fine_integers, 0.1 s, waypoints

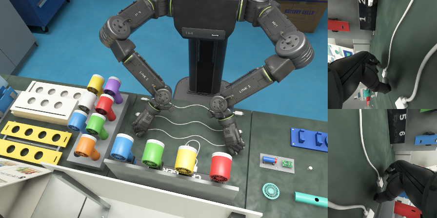R 573 -206 806, -1 -65 -76, 100 -2 0, 19, tips 14 16 91, 14 60 92, 6 36 62, -8 34 56, -18 33 50. L 578 218 805, 2 64 -77, -100 2 0, 18, tips 14 -17 91, 14 -59 92, 5 -37 62, -8 -34 56, -18 -33 50. Base. Camera 1002 109 1701, -51 -21 -83, -24 97 -10
57278,-20639,80574,18292,17981,-6760,1908,1360,1644,9087,1380,5999,9187,561,3626,6195,-794,3380,5594,-1803,3275,4990,57831,21780,80506,-17943,18351,6501,1759,1389,-1737,9080,1402,-5857,9158,544,-3655,6195,-811,-3376,5555,-1829,-3312,4973,0,0,0

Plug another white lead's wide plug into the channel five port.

57289,-20586,80020,18197,18052,-6698,1564,1423,1860,9084,1480,5504,9183,562,3626,6204,-794,3384,5601,-1791,3272,4993,57834,21823,79951,-17891,18383,6470,1916,1287,-1331,9080,1401,-5362,9157,544,-3618,6104,-812,-3384,5472,-1817,-3311,4976,-24,1,2
